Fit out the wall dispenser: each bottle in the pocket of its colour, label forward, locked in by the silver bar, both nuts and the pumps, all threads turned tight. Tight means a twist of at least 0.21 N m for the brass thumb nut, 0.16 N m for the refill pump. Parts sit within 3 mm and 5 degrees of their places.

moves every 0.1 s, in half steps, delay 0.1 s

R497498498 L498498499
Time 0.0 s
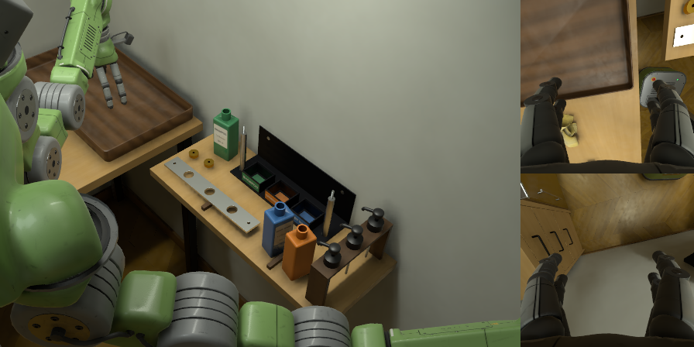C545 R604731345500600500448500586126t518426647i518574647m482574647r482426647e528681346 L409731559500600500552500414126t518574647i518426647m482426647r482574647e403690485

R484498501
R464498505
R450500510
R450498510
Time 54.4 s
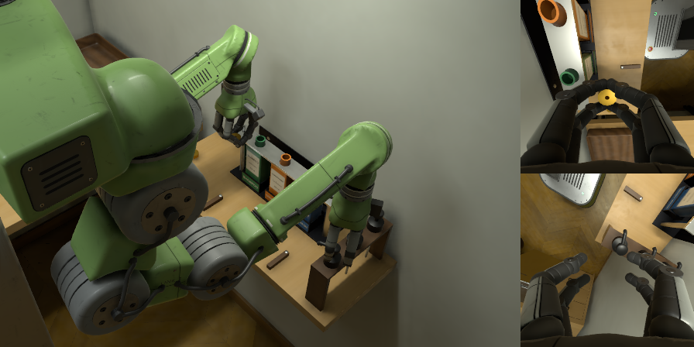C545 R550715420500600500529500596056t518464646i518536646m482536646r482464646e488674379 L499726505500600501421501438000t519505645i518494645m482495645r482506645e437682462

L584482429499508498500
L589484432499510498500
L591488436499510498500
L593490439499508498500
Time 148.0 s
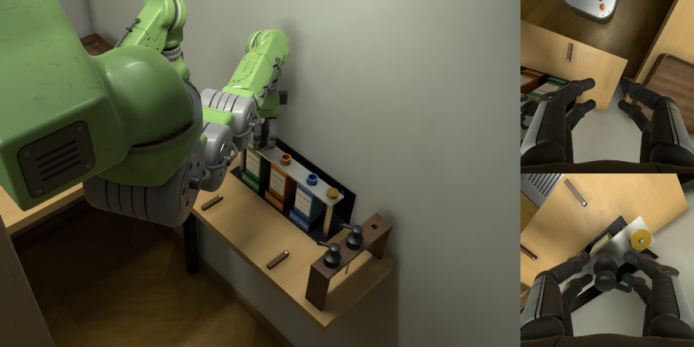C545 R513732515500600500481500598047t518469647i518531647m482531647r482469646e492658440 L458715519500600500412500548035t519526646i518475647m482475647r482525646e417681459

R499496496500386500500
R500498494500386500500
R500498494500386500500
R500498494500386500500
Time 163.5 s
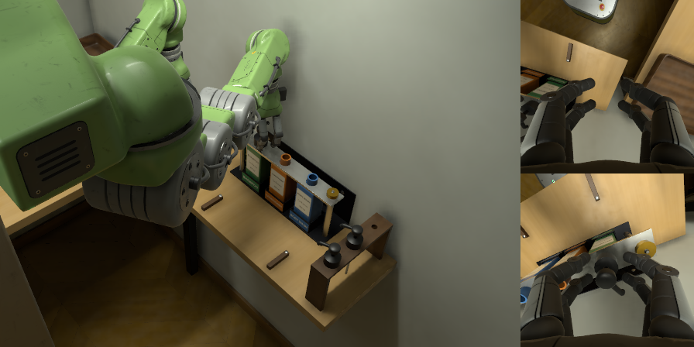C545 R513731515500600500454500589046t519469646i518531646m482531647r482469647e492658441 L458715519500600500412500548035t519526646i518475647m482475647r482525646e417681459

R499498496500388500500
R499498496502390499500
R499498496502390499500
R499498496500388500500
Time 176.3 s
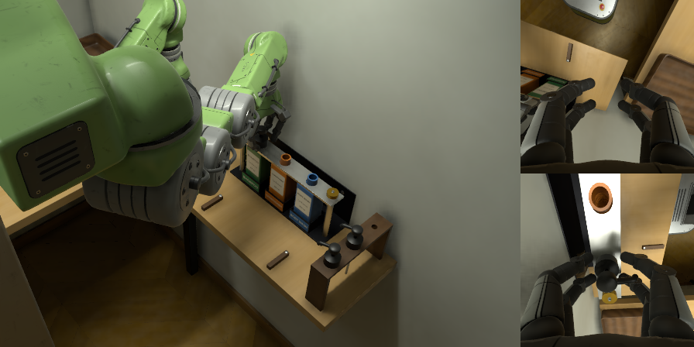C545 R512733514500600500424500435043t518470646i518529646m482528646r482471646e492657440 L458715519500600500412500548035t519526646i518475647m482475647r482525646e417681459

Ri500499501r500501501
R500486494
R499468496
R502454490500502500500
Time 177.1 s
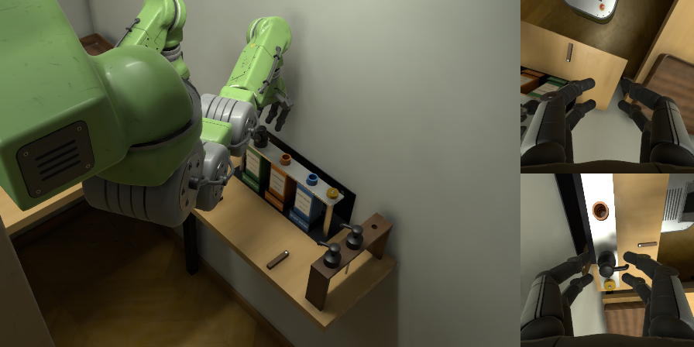C545 R514721511500600501420501439046t518469646i518531647m482531646r482469647e492660436 L458715519500600500412500548035t519526646i518475647m482475647r482525646e417681459

R560480408498538501500
R564490404498540501500
R564498404498542501500
R564504404497542500500
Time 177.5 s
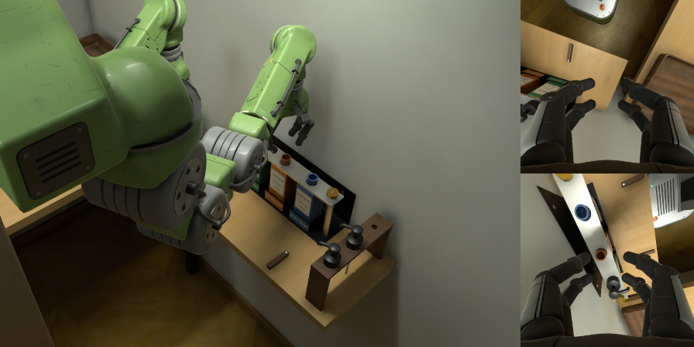C545 R526717493500600501407501462046t518469646i518531647m482531646r482469647e496668422 L458715519500600500412500548035t519526646i518475647m482475647r482525646e418681459

R563506405497540500500
R563508405497540500500
R564512404498542501500
R564514404500542500500
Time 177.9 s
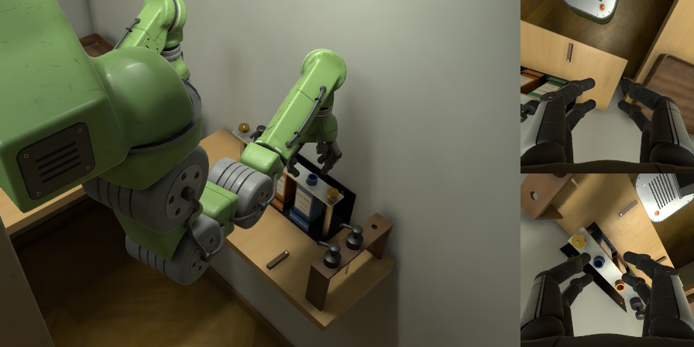C545 R540717473500600501400500492046t518469646i518531647m482531646r482469647e499673410 L458715519500600500412500548035t519526646i518475647m482475647r482525646e418681459

R563514405499540498500
R561514406497538500500
R561516409498538501500
R552514423500534500500
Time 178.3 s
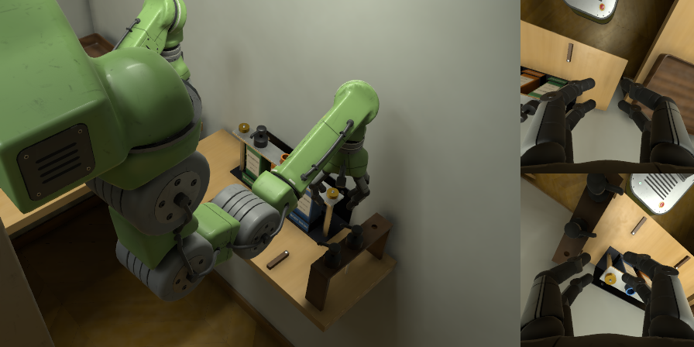C545 R554721453500600501402500522046t518469646i518531647m482531646r482469647e502678399 L458715519500600500412500548035t519526646i518475647m482475647r482525646e418681459

R536512441499526498500
R521506463497516500500
hold
R500498497
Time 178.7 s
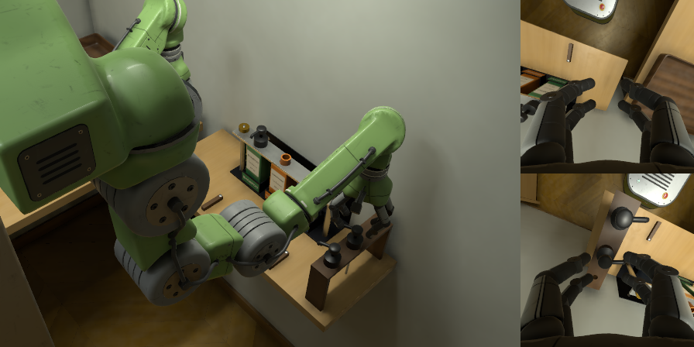C545 R562723440500600501409499541046t518469646i518531647m482531646r482469647e504680393 L458715519500600500412500548035t519526646i518475647m482475647r482525646e418681459

hold
hold
hold
hold
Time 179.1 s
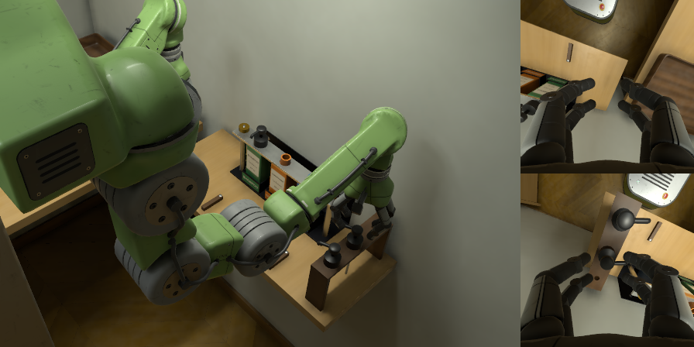C545 R563723440500600500409500541046t518469646i518531647m482531646r482469647e504680393 L458715519500600500412500548035t519526646i518475647m482475647r482525646e418681459

R497498500
hold
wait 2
R499520498502504499500t500501500i500499500r500501500
R499542498502508499500t500506499i500490498m500491499r500510498
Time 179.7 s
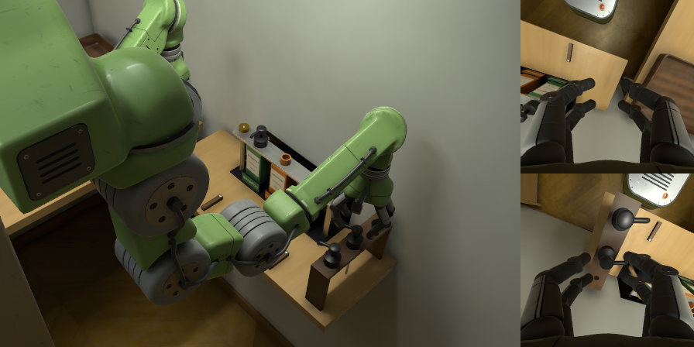C545 R562723440500600500409500541046t518469646i518531647m482531646r482469647e504680393 L458715519500600500412500548035t519526646i518475647m482475647r482525646e418681459

R500548497500508500500t500501500i500498500m500498500r500503500
R500544497500506500500t500504500i500493499m500494499r500507499
R499538498t500513497i500482495m500482495r500518495
R499532498t500502500i500497500m500497500r500503500
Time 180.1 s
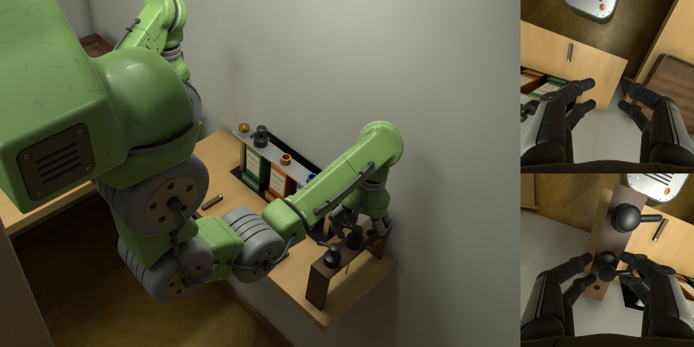C545 R563733440500600500411500546038t518472646i518526646m482526646r482474646e503684393 L458715519500600500412500548035t519526646i518475647m482475647r482525646e418681459

R499518498t500498501i500505501m500504501r500495501
Rt500493502i500512503m500511503r500488503
Ri500507501r500492501
Rr500497500
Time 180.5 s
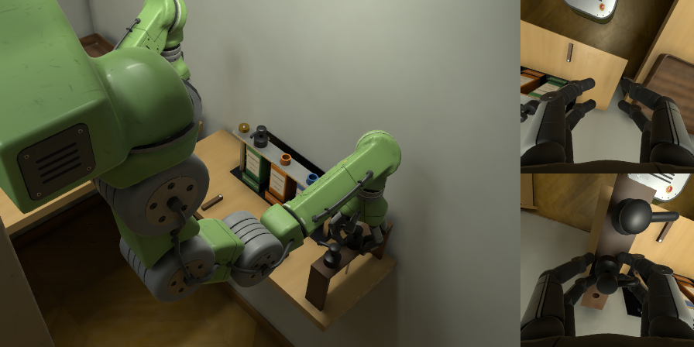C545 R563737440500600500411500546034t518474646i518524646m482524646r482476646e503686392 L458715519500600500412500548035t519526646i518475647m482475647r482525646e418681459

Rt500503500i500497500m500498500r500503500
Rt500505500i500496500m500495500r500505500
R497498497i500496500
Rt500505500i500496500m500495500r500505500
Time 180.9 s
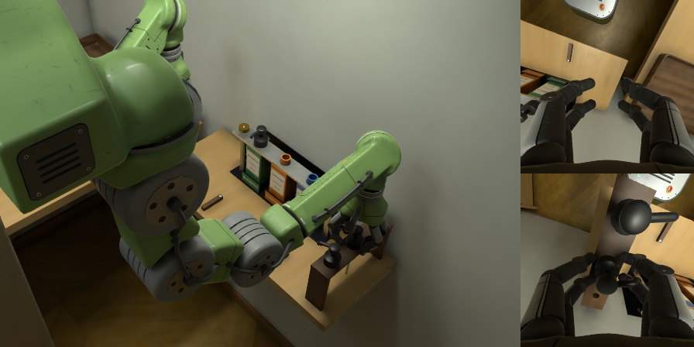C545 R563737440500600500411500546032t518477646i518524646m482524646r482476646e503686392 L458715519500600500412500548035t519526646i518475647m482475647r482525646e418681459

Rt500505500i500496500m500495500r500505500
Rt500505500i500496500m500495500r500505500
Rt500505500i500496500m500495500r500505500
Rt500505500i500496500m500495500r500505500
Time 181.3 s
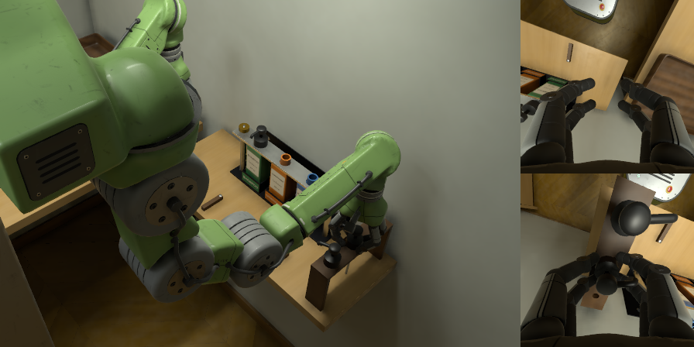C545 R562737440500600500411500546021t518483646i518520646m482518646r482481646e503686392 L458715519500600500412500548035t519526646i518475647m482475647r482525646e418681459

Rt500505500i500496500m500495500r500505500
Rt500499500i500496500m500501500r500505500
Rt500499500i500496500m500501500r500500499
Rt500506498i500494498m500492497r500507497
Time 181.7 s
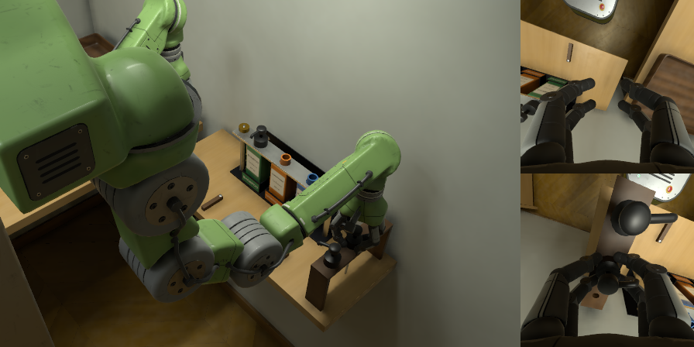C545 R563737440500600500411500546016t519485647i518517647m482517647r482485647e503686392 L458715519500600500412500548035t519526646i518475647m482475647r482525646e418681459

Rt500516494i500481492m500477491r500520491
Rt500523489i500471484m500468483r500531484
R499496498t500517492i500476488m500475488r500525488
R499480498
